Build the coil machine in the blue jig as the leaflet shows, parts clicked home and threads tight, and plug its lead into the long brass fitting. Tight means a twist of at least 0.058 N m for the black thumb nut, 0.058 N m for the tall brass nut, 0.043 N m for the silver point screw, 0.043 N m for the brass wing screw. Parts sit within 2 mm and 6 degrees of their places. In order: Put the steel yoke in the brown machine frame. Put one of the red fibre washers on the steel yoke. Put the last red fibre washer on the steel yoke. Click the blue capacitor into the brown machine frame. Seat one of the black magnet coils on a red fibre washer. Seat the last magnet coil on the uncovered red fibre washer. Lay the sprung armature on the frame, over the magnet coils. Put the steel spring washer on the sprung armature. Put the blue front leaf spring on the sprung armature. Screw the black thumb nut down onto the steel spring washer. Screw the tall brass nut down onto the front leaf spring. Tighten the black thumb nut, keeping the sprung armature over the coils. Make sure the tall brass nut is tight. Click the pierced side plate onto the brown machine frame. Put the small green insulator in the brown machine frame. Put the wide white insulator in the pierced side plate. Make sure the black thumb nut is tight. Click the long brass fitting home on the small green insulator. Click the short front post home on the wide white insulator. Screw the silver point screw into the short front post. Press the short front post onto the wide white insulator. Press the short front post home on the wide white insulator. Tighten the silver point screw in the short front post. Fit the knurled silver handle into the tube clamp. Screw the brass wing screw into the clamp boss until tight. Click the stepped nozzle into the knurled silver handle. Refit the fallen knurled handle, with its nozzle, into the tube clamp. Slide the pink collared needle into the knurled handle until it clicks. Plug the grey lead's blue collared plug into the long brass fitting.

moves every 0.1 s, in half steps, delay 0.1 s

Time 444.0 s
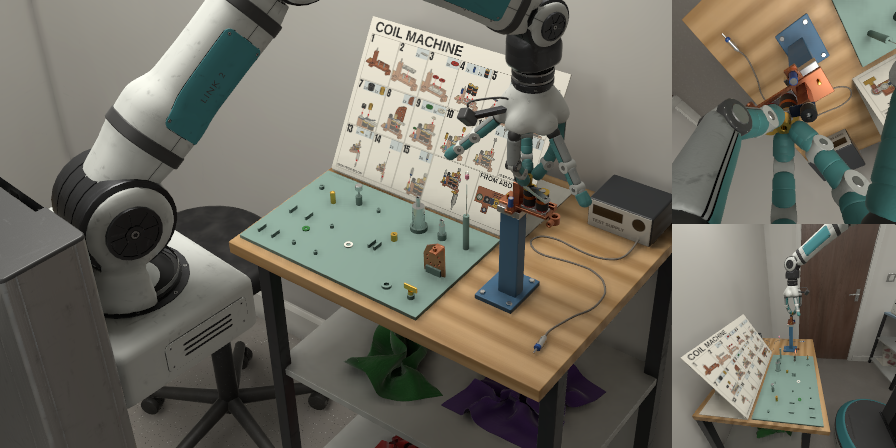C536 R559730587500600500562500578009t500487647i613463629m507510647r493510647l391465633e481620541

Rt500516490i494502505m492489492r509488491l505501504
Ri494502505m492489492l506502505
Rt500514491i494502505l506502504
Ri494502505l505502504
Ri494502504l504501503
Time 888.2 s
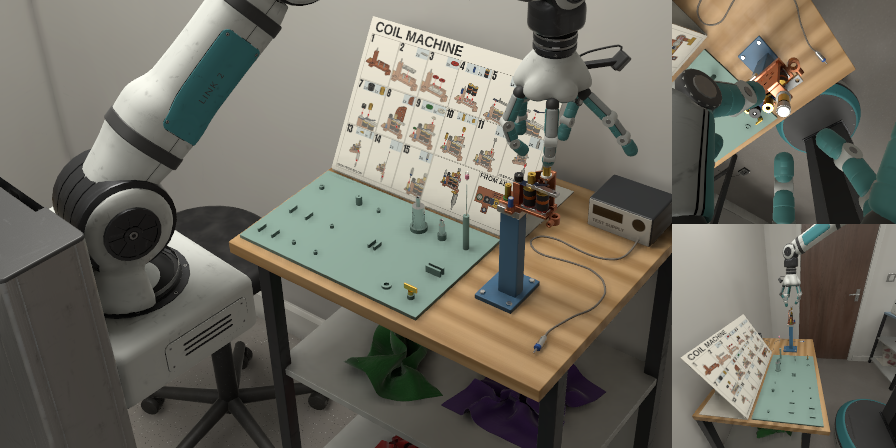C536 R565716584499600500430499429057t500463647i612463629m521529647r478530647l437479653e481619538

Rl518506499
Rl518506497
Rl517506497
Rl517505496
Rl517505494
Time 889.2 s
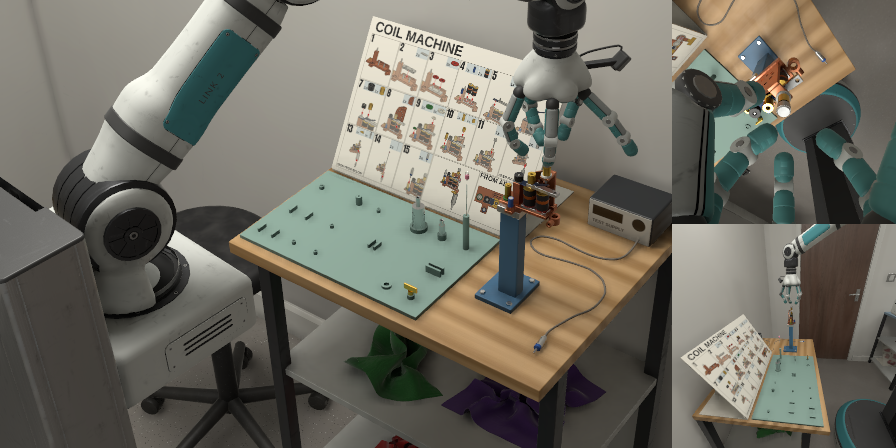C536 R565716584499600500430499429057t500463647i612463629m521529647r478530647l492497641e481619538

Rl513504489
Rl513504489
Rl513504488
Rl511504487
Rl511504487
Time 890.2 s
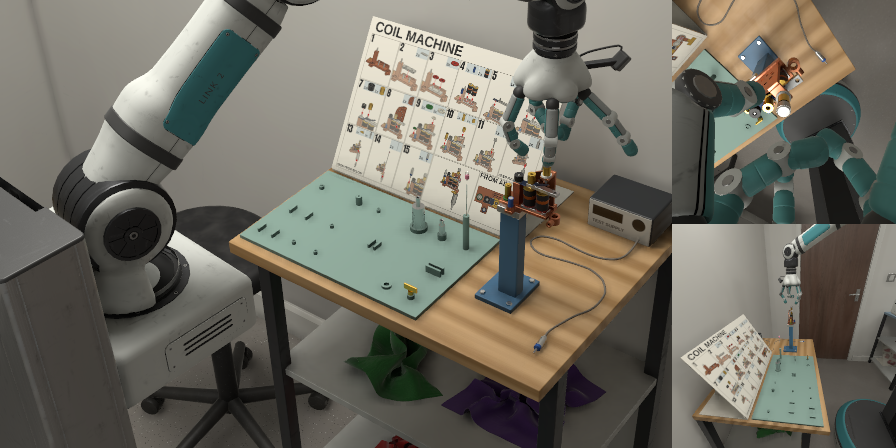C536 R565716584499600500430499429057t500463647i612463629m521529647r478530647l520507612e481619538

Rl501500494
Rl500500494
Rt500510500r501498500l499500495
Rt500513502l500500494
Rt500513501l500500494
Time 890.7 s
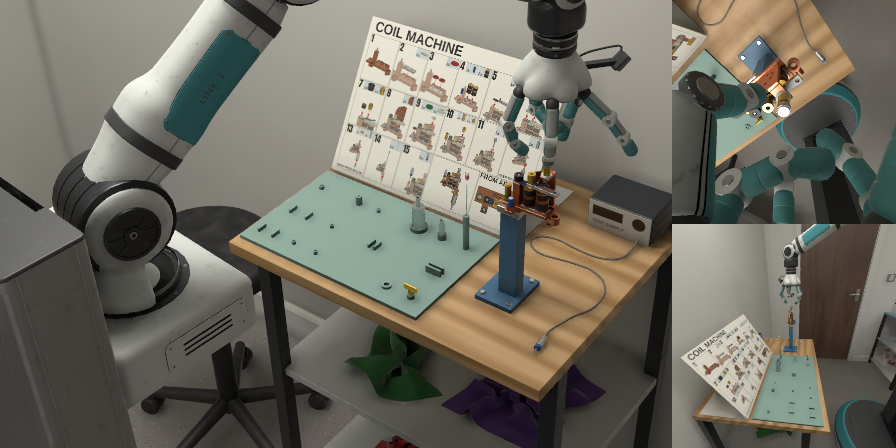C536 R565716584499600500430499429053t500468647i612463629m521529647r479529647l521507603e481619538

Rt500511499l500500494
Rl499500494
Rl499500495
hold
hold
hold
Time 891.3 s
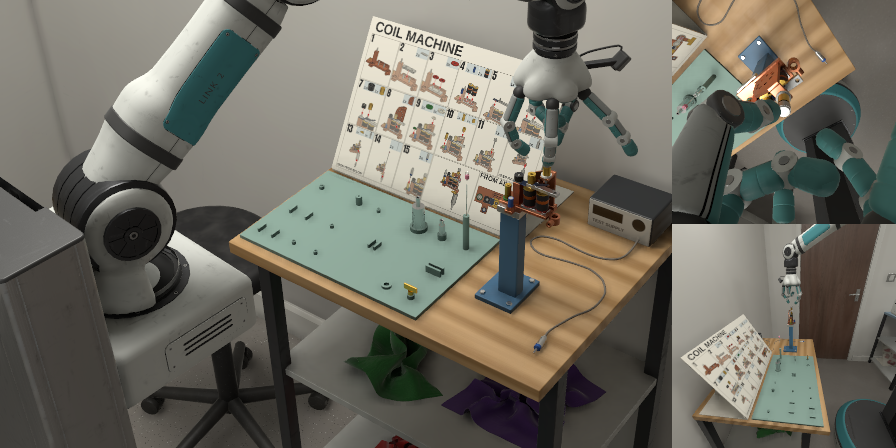C536 R565716584499600500430499429043t500482646i612463629m521529647r479528647l520507594e481619538

hold
R482498507502492496500
R465502516503480490500
R444526528505464482500
R430554535506452474500
R426570537508442467500
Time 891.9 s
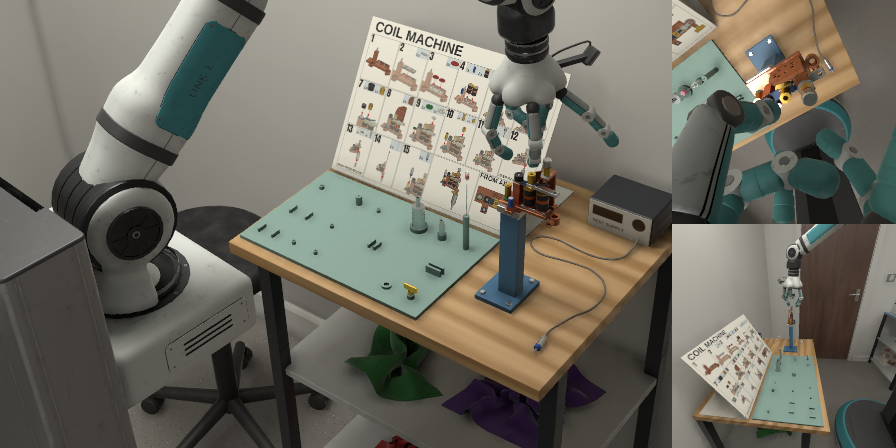C536 R555722590511599504450509414043t500482646i612463629m521529647r479528647l520507593e472612538

R430570535510438463500
R434568532512436463500
R440562530512440463500
R457544521508456471500
R473526512507472482500
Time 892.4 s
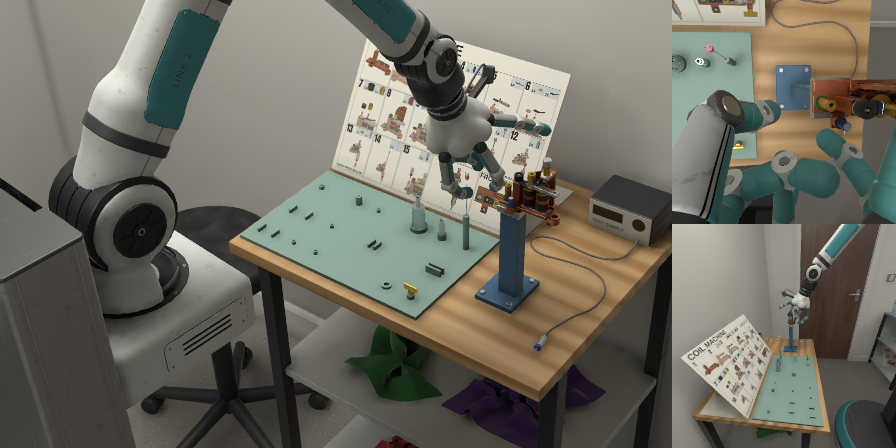C536 R539738600535591524505524403043t500482646i612463629m521529647r479528647l520507593e464607540

R482518507505480488500
R484518507505482488500
R483516509505482488500
R479518511505482488500
R473524514505476482500
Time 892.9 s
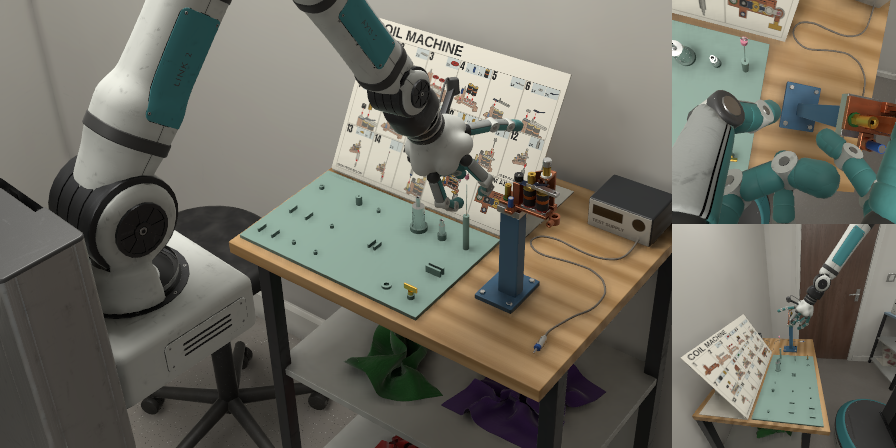C536 R535743603540585535525526407043t500482646i612463629m521529647r479528647l520507593e464608541

R459542523508462469500
R444558534513448459500
R435566544517442455500
R435570546519446455500
R439572550521452455500
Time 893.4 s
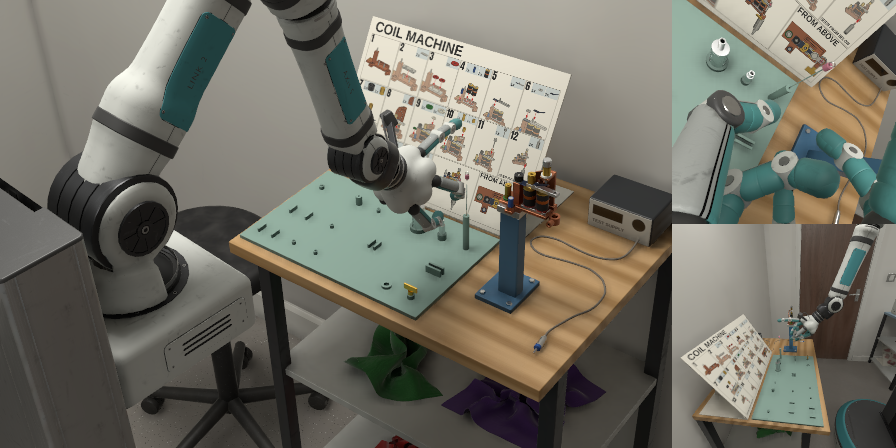C536 R523756612546567559566519427043t500482646i611463629m521529647r479528647l520507593e469616550

R447574551521458457500
R463574552522466463500
R479568549522476469500
R494552538517484479500
R502534524509492487500
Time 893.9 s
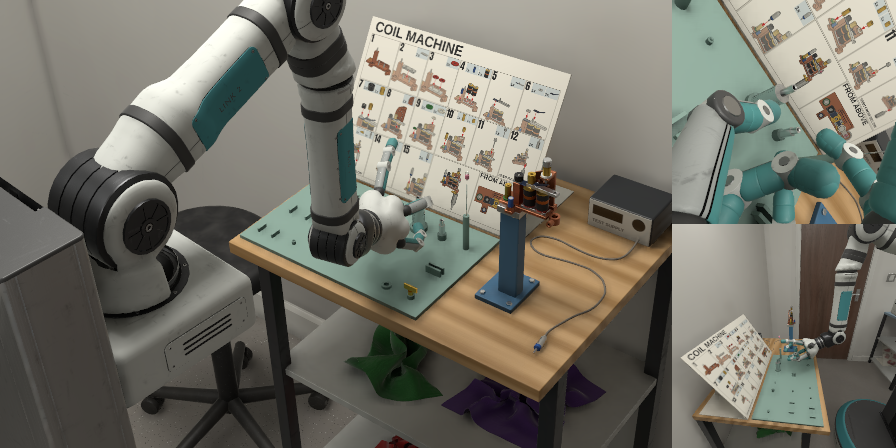C536 R513775628542537583589501454043t500482646i611463629m521529647r479528647l520507593e481650569

R505514510506496494500
hold
hold
hold
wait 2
R502498500
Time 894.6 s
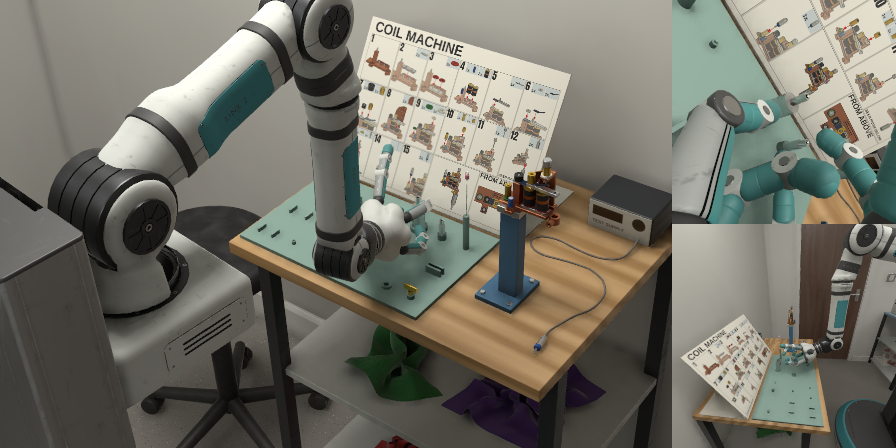C536 R514777629542534584589500455043t500482646i611463629m521529647r479528647l520507593e482654570

hold
hold
R500500500
R507512512
R512524523
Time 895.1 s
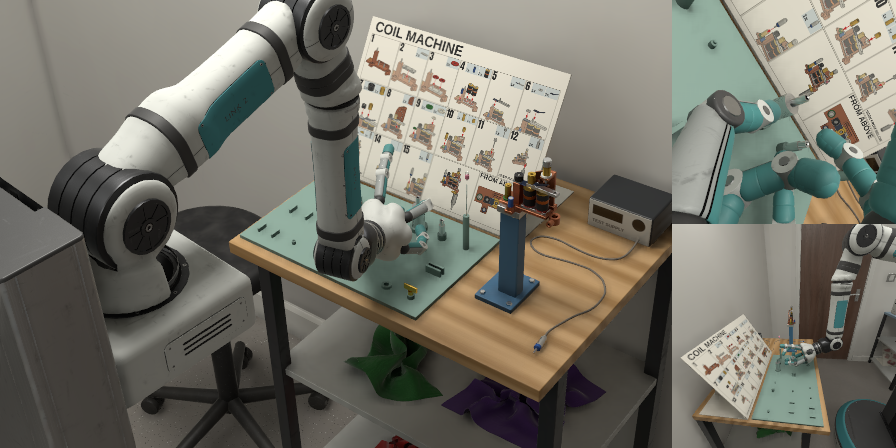C536 R515778631542534584590500455043t500482646i611463629m521529647r479528647l520507593e482655571

R516528531
R516522533
R514514525
R509506515
R504502506
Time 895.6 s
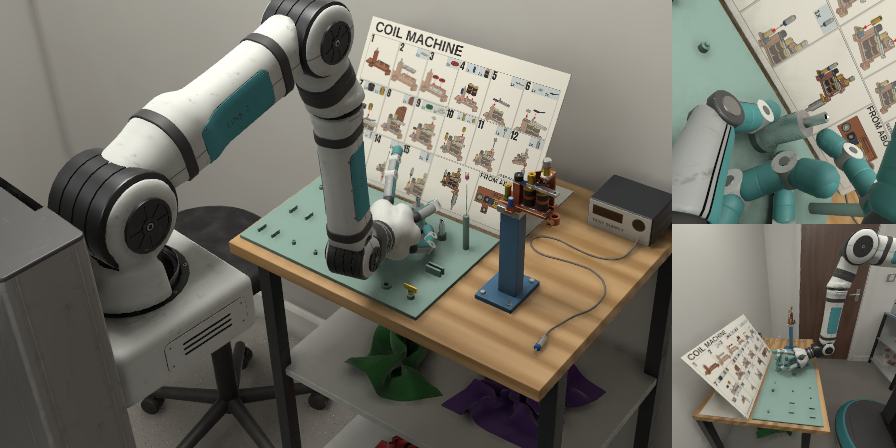C536 R518784638542534584590500455043t500482646i611463629m521529647r479528647l520507593e482661573

hold
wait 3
Rt500509500m495493500r505494501
Rt500512499m496494501
Rm493491499r507491498
Rt500507498m493490497r508489496
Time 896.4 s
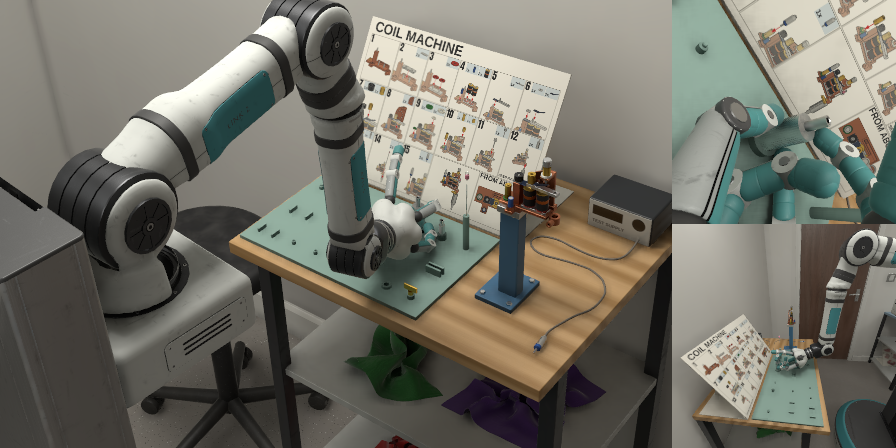C536 R519784639542534584590500455030t500490647i611463629m518525648r483524648l520507593e482662573

Rt500508497m492489495r509488494
Rt500511495m491488493r509487493
Rt500515492m491487492r509487492
Rt500518489m491487492r508487492
Rt500521487
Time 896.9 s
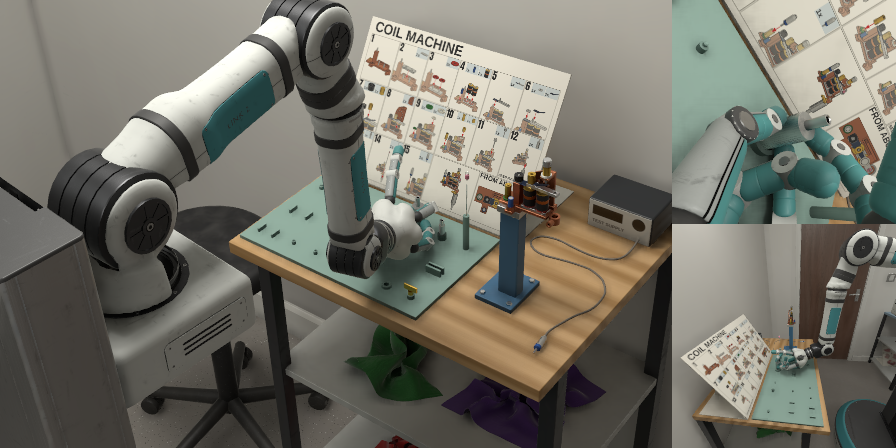C536 R519784639542534584589500455023t500490648i611463629m514520646r486520646l520507593e482662573

Rt500523485
hold
hold
R500484498
R500472498
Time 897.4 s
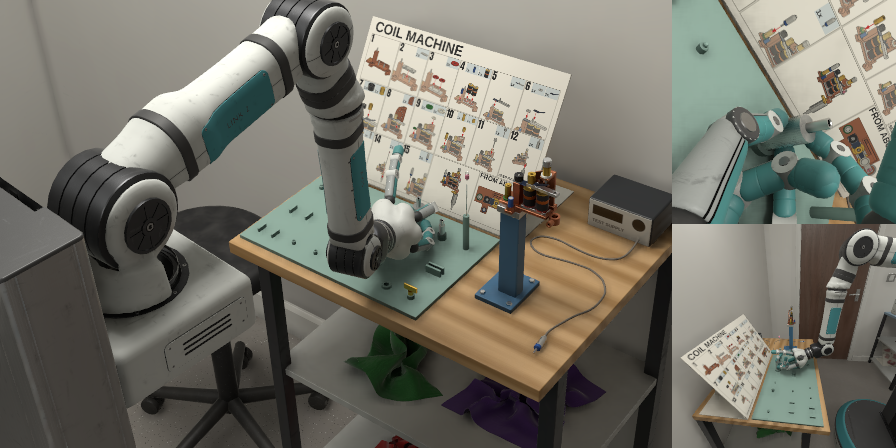C536 R518784639542534584590500455023t500492647i611463629m514522646r486521646l520507593e482662573

R500476498
hold
hold
hold
R505486478
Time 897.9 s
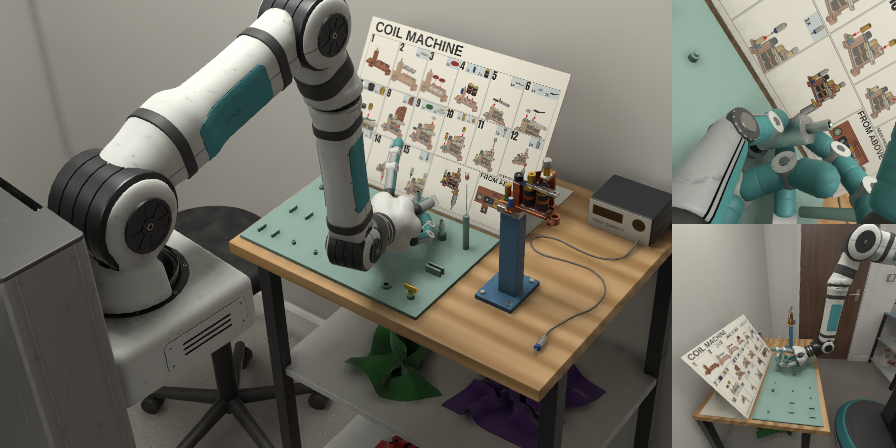C536 R518780639542534584589500455023t500492647i611463629m513522646r486521646l520507593e481658573

R511474453500500502500
R519472423503498508500
R526476400505494514500
R529478388509490519500
R533478384514484523500
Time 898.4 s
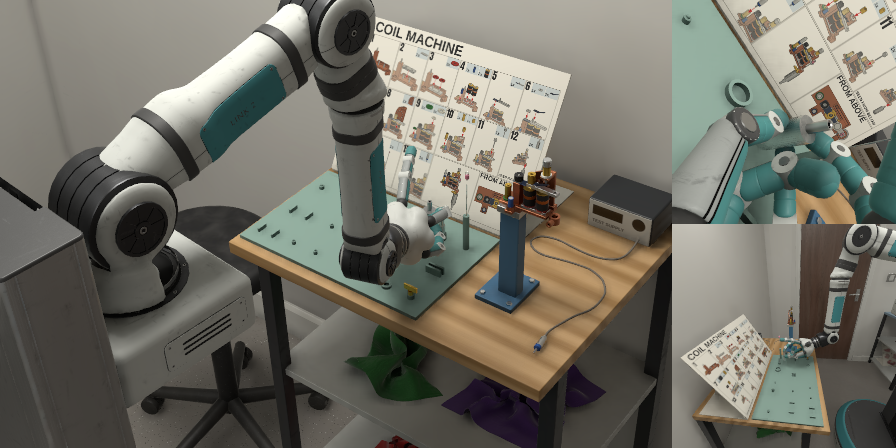C536 R523774618536535587591510459024t500492647i611463629m513522646r486521646l520507593e492651557

R539478383515476521500
R545480387517470517500
R555482396515464509500
R564482406510458501500
R579480419501452490500
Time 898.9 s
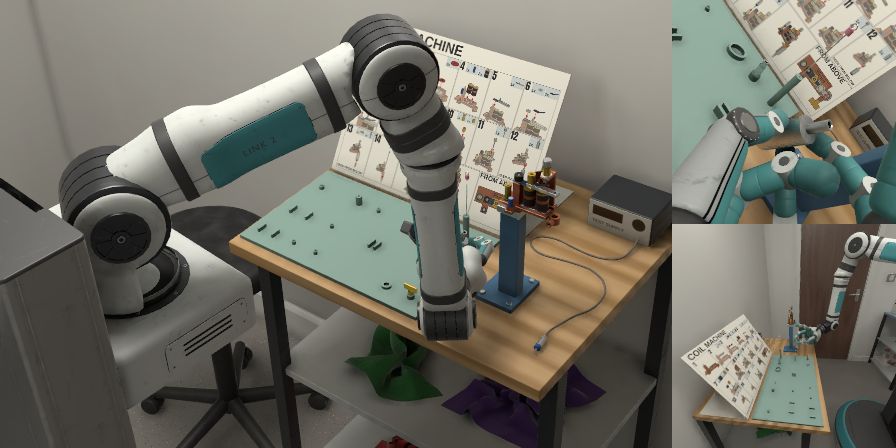C536 R534769593510527596596524484024t500492647i611463629m513523646r486521646l520507593e506652531

R594480430493446478500
R609478443484446471500
R613480455478450467500
R602478469480466471500
R585480483487482481500
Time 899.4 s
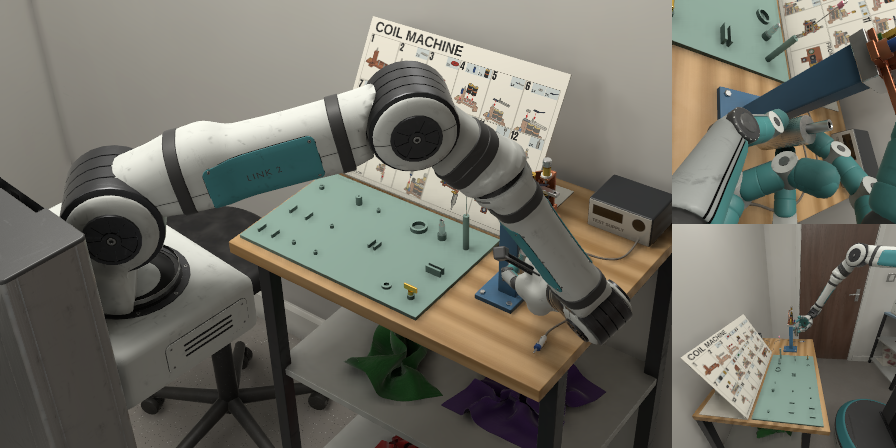C536 R562764576473542587596503529024t500492647i611463629m514523646r486521646l520507593e511662515

R548482503
R511484521
R493488522
R493494512
R496498502
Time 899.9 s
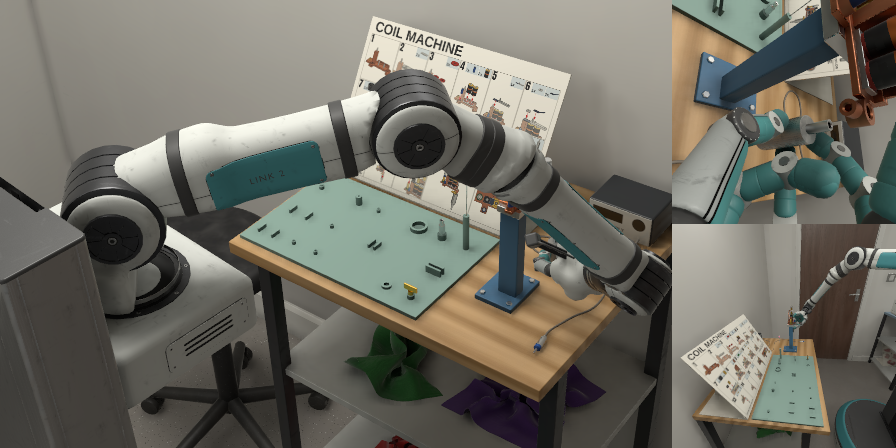C536 R567762579472545585595500531024t500492647i611463629m514523646r486521646l520507593e512663517

hold
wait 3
R494498500
hold
hold
R498496500
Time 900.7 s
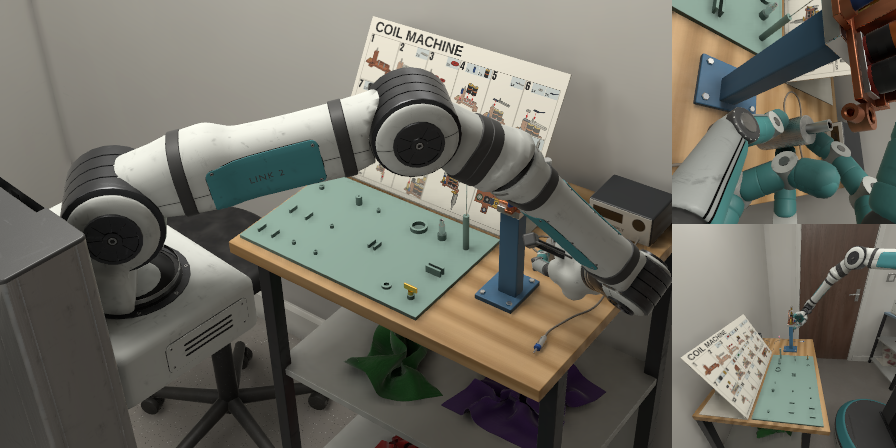C536 R567762579472545585595500531024t500492647i611463629m514523646r486521646l520507593e512663517

hold
R498494500502500500500
R498486502506500500500
R498482502506500500500
R498484502506500500500
R496488502
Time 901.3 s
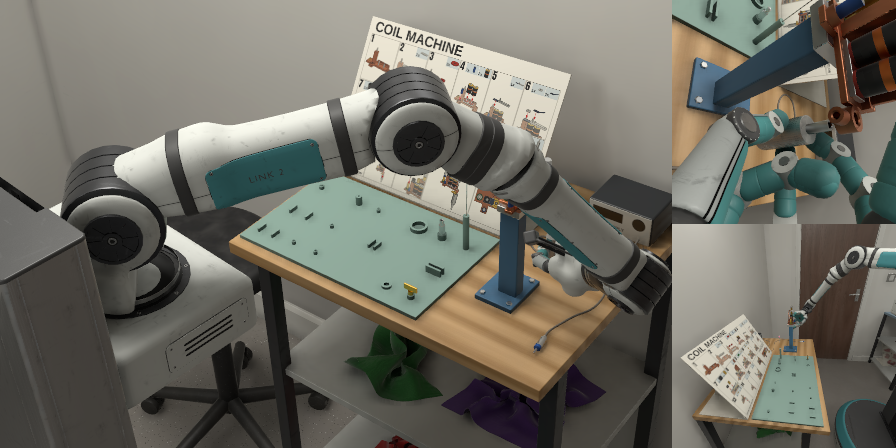C536 R567760579472542586595499531024t500492647i611463629m514523646r486521646l520507593e512662517

hold
R498496500
hold
hold
R496498498502504498500
R496496498502506498500
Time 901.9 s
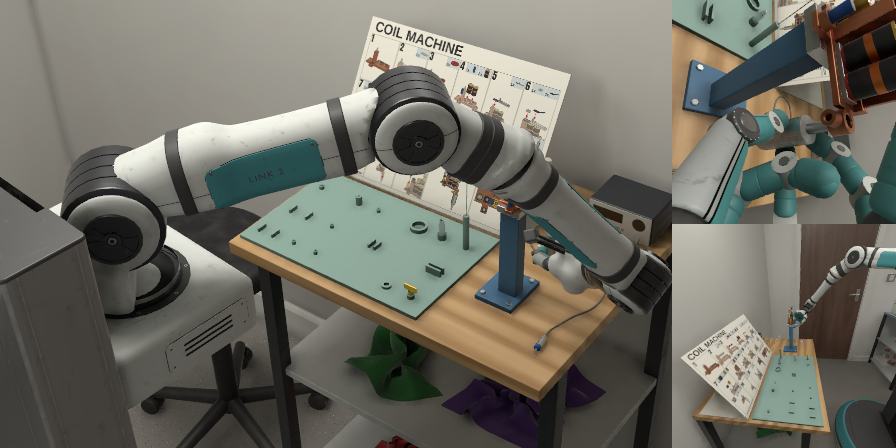C536 R567759579472541587595499531024t500492647i611463629m514523646r486521646l520507593e511662517

R496494498
R498494500500502500500
R498494500
R498494500
R498494500
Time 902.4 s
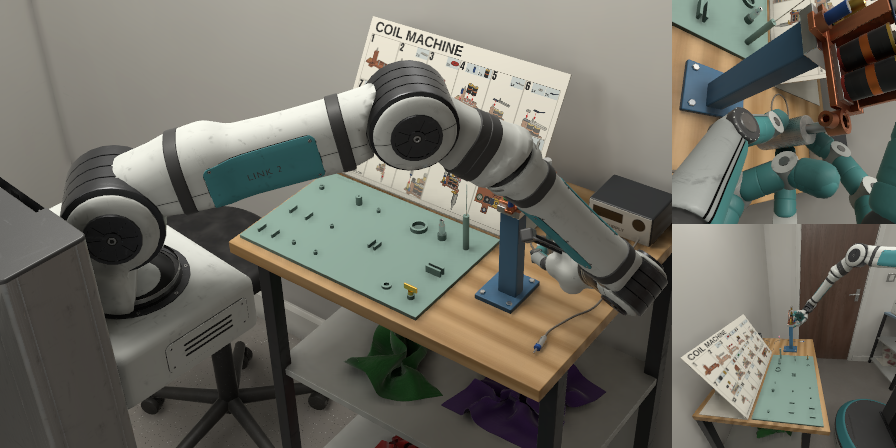C536 R567758579475540588596498528024t500492647i611463629m514523646r486521646l520507593e511660516

R498494500
R496494498
hold
hold
hold
